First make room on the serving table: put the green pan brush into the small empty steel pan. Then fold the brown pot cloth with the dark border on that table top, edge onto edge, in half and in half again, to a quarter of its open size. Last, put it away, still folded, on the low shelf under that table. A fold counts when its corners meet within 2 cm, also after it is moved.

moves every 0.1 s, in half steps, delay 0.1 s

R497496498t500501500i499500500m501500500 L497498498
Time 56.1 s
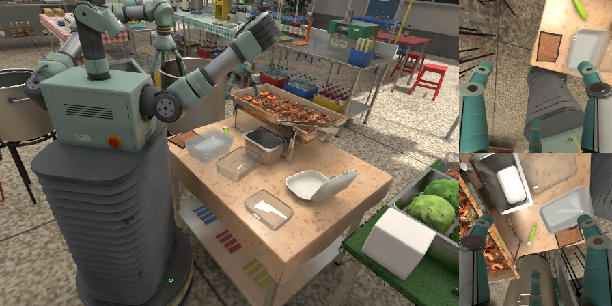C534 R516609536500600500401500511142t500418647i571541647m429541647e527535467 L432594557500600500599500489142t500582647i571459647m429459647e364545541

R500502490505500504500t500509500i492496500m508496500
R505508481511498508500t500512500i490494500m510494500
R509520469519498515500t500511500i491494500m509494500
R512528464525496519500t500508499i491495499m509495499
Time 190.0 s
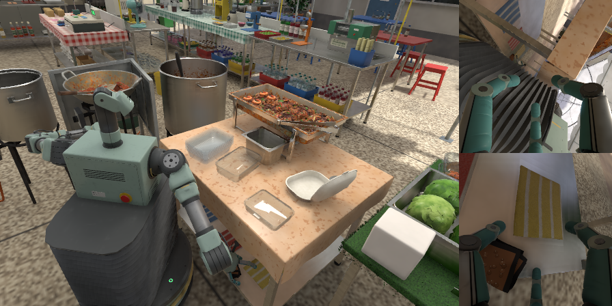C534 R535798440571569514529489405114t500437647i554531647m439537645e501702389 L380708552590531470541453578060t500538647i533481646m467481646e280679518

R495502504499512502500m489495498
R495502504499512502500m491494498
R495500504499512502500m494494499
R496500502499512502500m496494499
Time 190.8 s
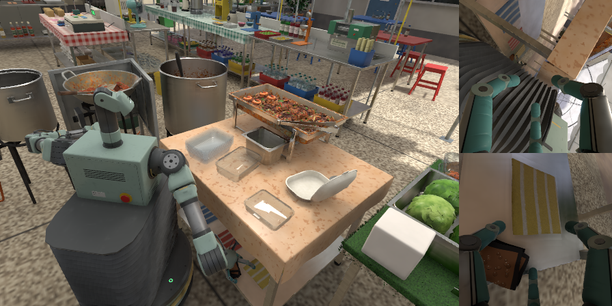C534 R534798440571570503518486403113t500437647i553531647m437529645e497706390 L380707552590531470541453578060t500538647i533481646m467481646e280679518

Rm502496501
Rm503497501
Rm503498500
Rm504500500
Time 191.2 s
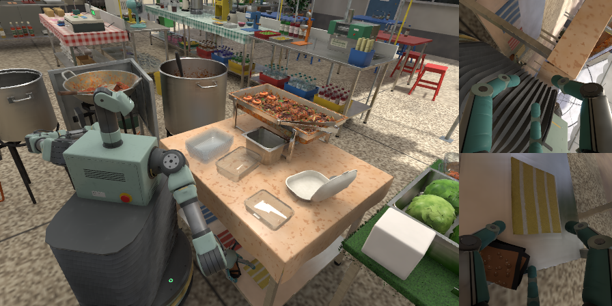C534 R533798441571570502517486402110t500437647i553531647m440526647e497707390 L380707552590531470541453578060t500538647i533481646m467481646e280679518

R497504500497506500500t500507499i494496499m510502500
R495512504489516502500t500511499i491495499m514500500
R494518505482522504500i490494499m513498500
R494518505474520508500t500507500i489494500m512496500
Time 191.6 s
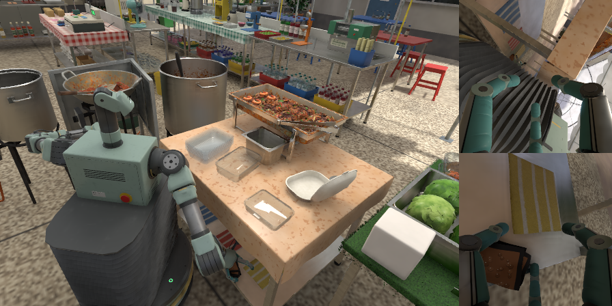C534 R533799441571570496511483402094t500445646i547527646m452527646e495709391 L381707552590531470541453578060t500538647i533481646m467481646e280679518

R496514505474512508500t500505500i489494500m511494500
R501510506481502505500t500505500i490494500m510495500e491526521
R502506504490496503500t500506500i496497500m504497500
R502502504496492502500t500507500i500500501m501500500
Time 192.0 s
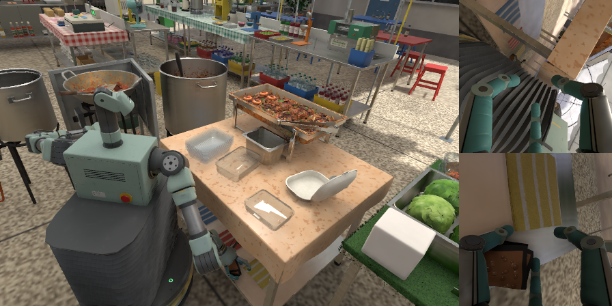C534 R533802441568571482506470405071t500452646i536521646m464521646e492716396 L381708552590531470542453578060t500538647i533481646m467481646e280679518

R502500504500490500500t500502500i497499500m503498500
R502500504500488500500t500501500i496498500m504498500
R502502504500486500500i495497499
R504502505500486500500t500502500m503498500
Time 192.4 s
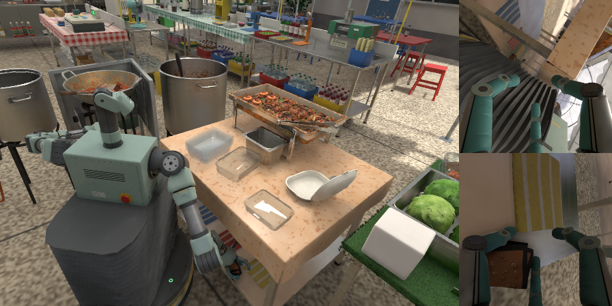C534 R533802442568572485512469406065t500456646i533519646m467519647e493716397 L381707552590531470541453578060t500538647i533481646m467481646e280679518

R505502504500486500500i497498500m503498500
R503502502502486501500t500503500
R503500502502484501500i498499500m503498499
R502500501500482500500t500503500i498499500
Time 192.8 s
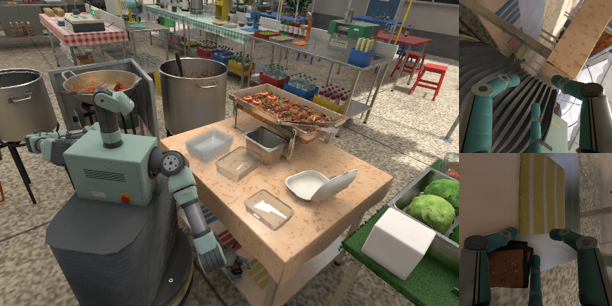C534 R534803443569572491520469407058t500458646i530517646m470518646e497714396 L380707552590531470541453578060t500538647i533481646m467481646e280679518

R503500502500480500500
R505500506500478500500
R506500509500476500500
R507498510500474500500m500500501
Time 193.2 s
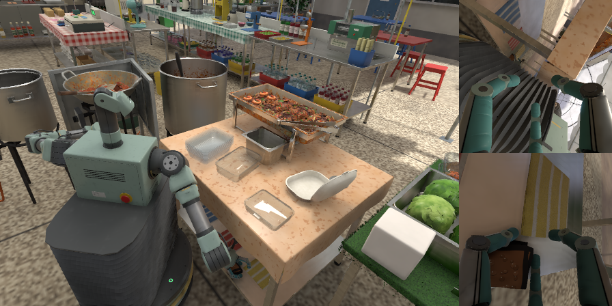C534 R534803444570572500531469410054t500460646i528517646m471517646e500711396 L381707552590531470541453578060t500538647i533481646m467481646e280679518

R506498509500476500500
hold
hold
hold
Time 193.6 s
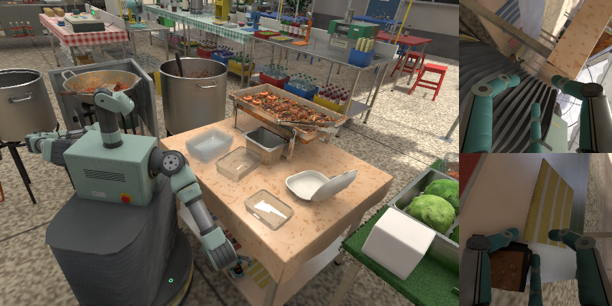C534 R535803446569572508542469415054t500460646i528516646m471517647e505708397 L381707552590531470541453578060t500538647i533481646m467481646e280679518

hold
R501496498506500502500i501500500
R504492495512500504500t500499500i504502500m497502500
R506488495519498505500t500498500i507504500m494504500
R509484492526496505500i507504500m493504500
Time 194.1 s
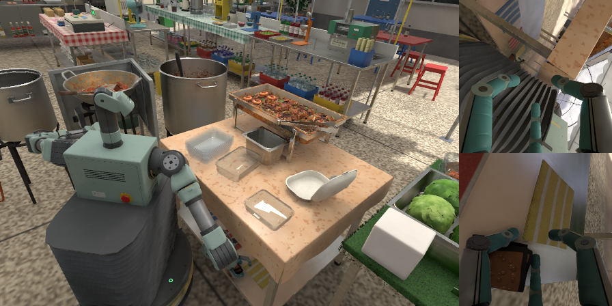C534 R535803446569572510543472414055t500460646i529517646m471517647e506706396 L381707552590531470541453578060t500538647i533481646m467481646e280679518

R510482490531494506500
R510480487534492505500t500499500
R507478488534490505500
R507478488534488505500
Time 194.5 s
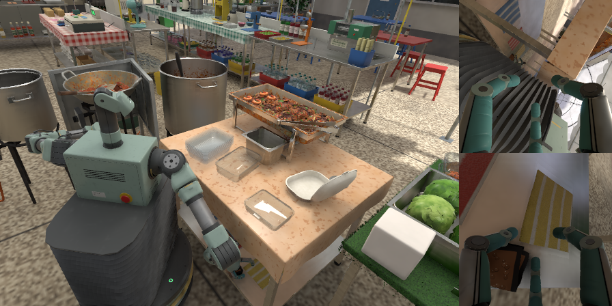C534 R537800445566571524546488412066t500459646i536520646m464521647e508700392 L381707552590531470541453578060t500538647i533481646m467481646e280679518

R507478488534486505500
R507478488534486505500
R504480488531486506500
R503482490526488505500
